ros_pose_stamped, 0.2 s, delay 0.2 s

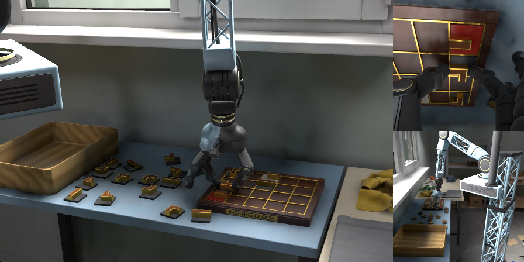R 622 54 50, 12 12 -99, -62 79 2, 29, tips 0 -27 176, 30 94 177, 0 25 178, -30 94 177. Camera -61 -992 624, 47 82 -33, 86 -51 -3
pose: {position: {x: 0.6223, y: 0.0538, z: 0.0501}, orientation: {x: -0.325, y: 0.942, z: 0.037, w: 0.076}}
gripper: {position: 0.0292}
thumb: {thumb_x: 0.0000, thumb_y: -0.0273, thumb_z: 0.1761}
index: {index_x: 0.0303, index_y: 0.0943, index_z: 0.1767}
middle: {middle_x: 0.0000, middle_y: 0.0252, middle_z: 0.1783}
ring: {ring_x: -0.0303, ring_y: 0.0943, ring_z: 0.1767}

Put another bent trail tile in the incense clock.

pose: {position: {x: 0.6224, y: 0.0540, z: 0.0501}, orientation: {x: -0.325, y: 0.942, z: 0.037, w: 0.076}}
gripper: {position: 0.0397}
thumb: {thumb_x: 0.0000, thumb_y: -0.0324, thumb_z: 0.1761}
index: {index_x: 0.0303, index_y: 0.1176, index_z: 0.1625}
middle: {middle_x: 0.0000, middle_y: 0.0303, middle_z: 0.1784}
ring: {ring_x: -0.0303, ring_y: 0.1176, ring_z: 0.1625}
